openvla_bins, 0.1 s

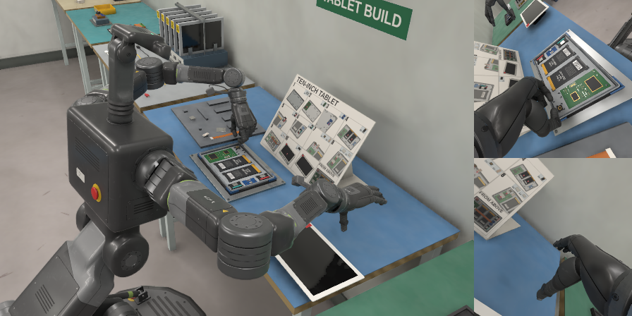R 326 146 1196, 36 65 67, 72 -65 24, 96, tips 15 -12 123, 21 106 124, 4 106 125, -13 107 122, -28 104 102. L 2 -65 1611, -13 76 64, -46 -62 64, 7, tips 17 -31 106, 18 -63 108, 6 -44 74, -10 -41 66, -21 -39 60. Base. Camera 878, 1 -84 -55

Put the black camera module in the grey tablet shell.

128 128 128 128 128 128 255 128 128 128 128 128 128 128 128 128 128 128 128 128 128 128 128 127 129 128 128 128 24 128 130 128 128 126 128 128 128 128 128 128 128 128 128 128 128 128 128
